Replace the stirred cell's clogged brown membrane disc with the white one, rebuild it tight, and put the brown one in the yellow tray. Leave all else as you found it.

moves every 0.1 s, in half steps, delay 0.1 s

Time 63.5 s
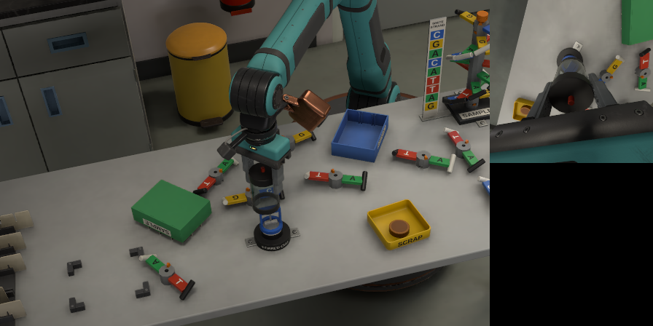C541 R486770546500600500418500557057

hold
hold
hold
R501510502
R499526503
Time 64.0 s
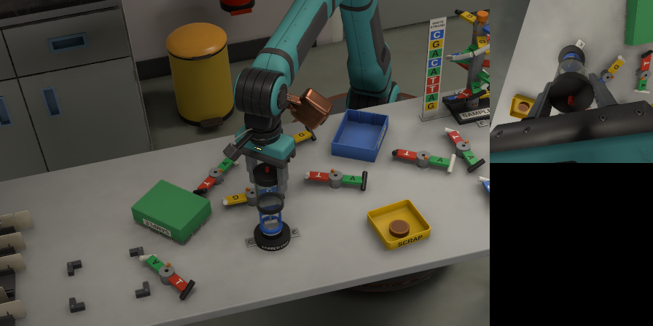C541 R487771546500600500416500554057

R499550503
R501566502
R503568501
R503560503
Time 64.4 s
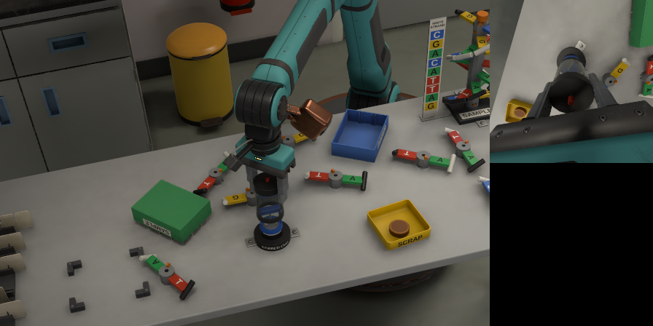C541 R487779546500600500416500554057

R502546504
R502536504
R501528502
R503522501
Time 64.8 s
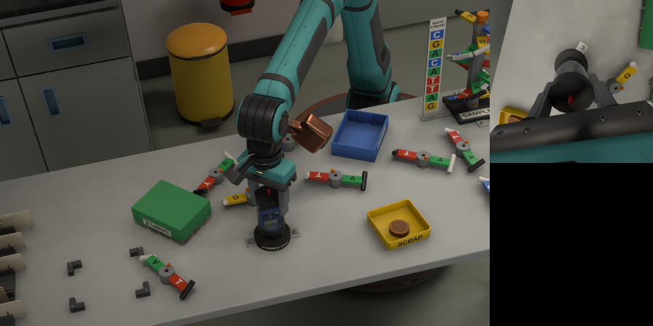C541 R487787546500600500416500554057

hold
R503504501
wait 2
R503500503500524500500
R503500503500550500500
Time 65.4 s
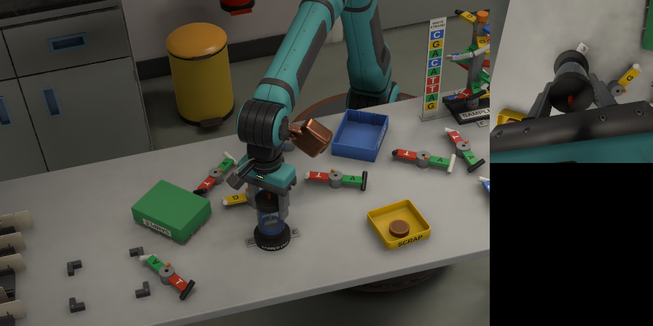C541 R487789546500600500416500554057

R503500503500588500500
R503500503500614500500
R503500503500632500500
R503500503500640500500
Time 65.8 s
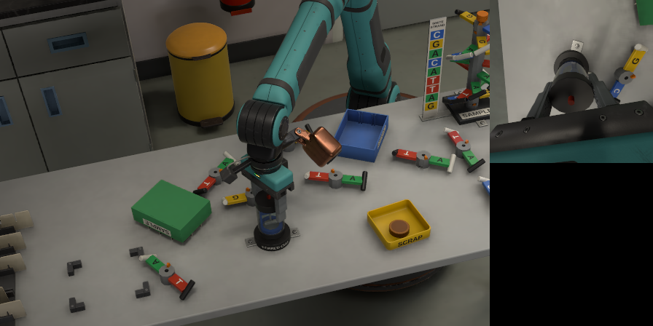C541 R487789546500600500442500581057

R503500503500642500500
R503500503500644500500
R503500503500644500500
R503500503500644500500
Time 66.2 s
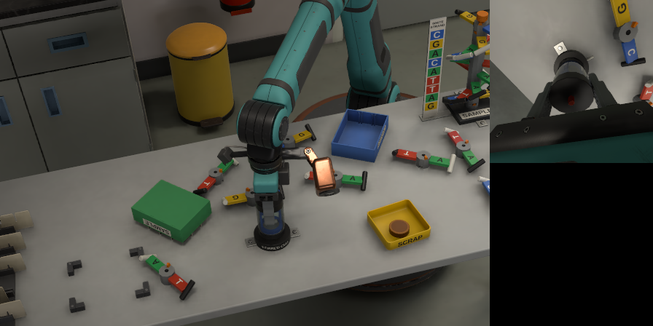C541 R487789546500600500516500599057

R503500503500642500500
R503500503500642500500
R503500503500642500500
R503500503500644500500
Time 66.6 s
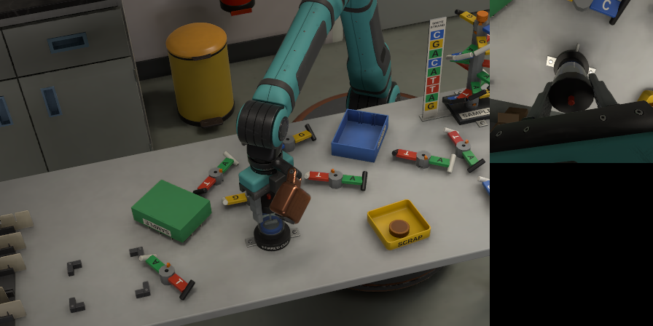C541 R487789546500600500581500558057

R503500503500644500500
R504500505500644500500
R504500505500642500500
R504500505500642500500
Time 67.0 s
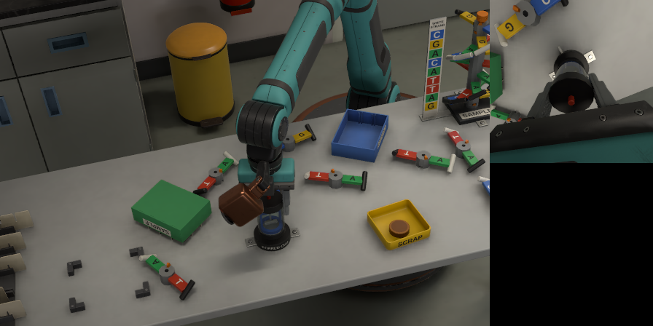C541 R487789546500600500598500483057

R504500505500642500500
R504500505500644500500
R504500505500644500500
R503500503500644500500
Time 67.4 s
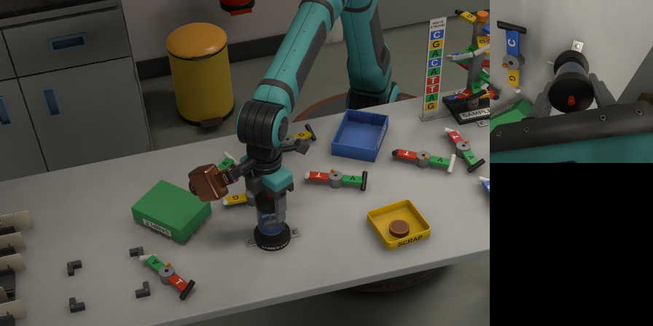C541 R487789546500600500557500418057

R503500503500642500500
R505500502500642500500
R505500502500642500500
R505500502500644500500
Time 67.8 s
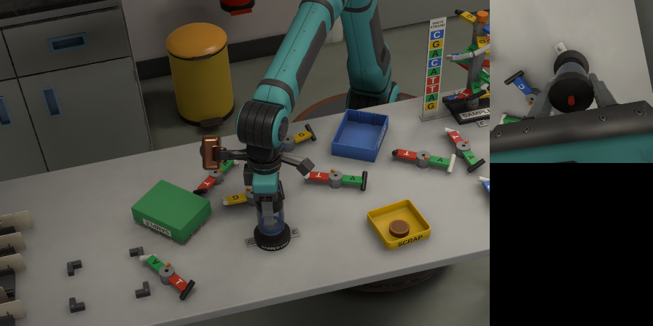C541 R486790546500600500482500402057

R503500503500644500500
R503500503500644500500
R503500503500642500500
R503500503500640500500
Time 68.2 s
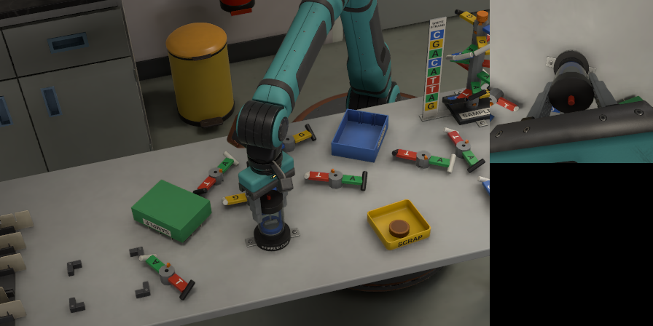C541 R487790546500600500417500444057

R503500503500622500500
R503500503500600500500
R503500503500564500500
hold
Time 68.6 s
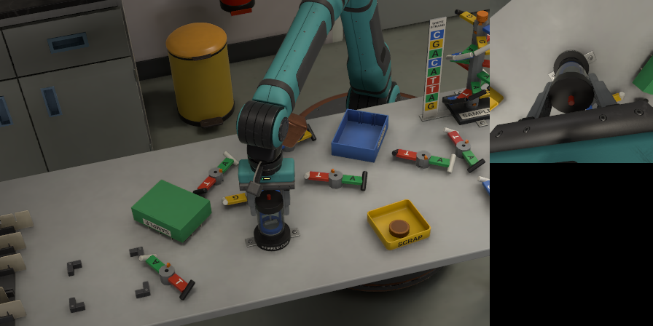C541 R487790546500600500401500511057

hold
R503500503500504500500
hold
hold
